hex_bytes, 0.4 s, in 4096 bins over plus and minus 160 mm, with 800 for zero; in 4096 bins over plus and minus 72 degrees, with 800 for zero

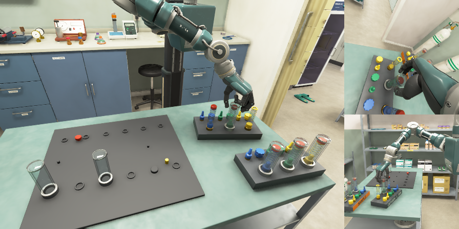R 255 357 588, 0 100 0, 95 0 -32, 42, tips 15 18 124, 24 76 126, 6 76 125, -10 40 66, -22 39 59. Base. Camera 501, 2 57 82, 100 -4 0

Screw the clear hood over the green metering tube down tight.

7F27F37FB7FC80454B8E0800800800800800800800800800800800800800800800800800800
